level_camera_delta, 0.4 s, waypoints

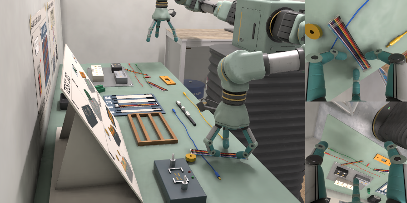R 48 276 1698, 0 100 0, 21 0 -98, 142, tips 0 -82 147, 71 41 147, -71 41 147. L 215 435 791, 0 100 0, 10 0 100, 49, tips 0 32 133, 28 -16 133, -28 -16 133. Base. Camera 446, 1 35 94, 100 -3 0

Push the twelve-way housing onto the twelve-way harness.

R500500500500500500500 L500508499503499501499t500500500i501500500m499500500 B500500500
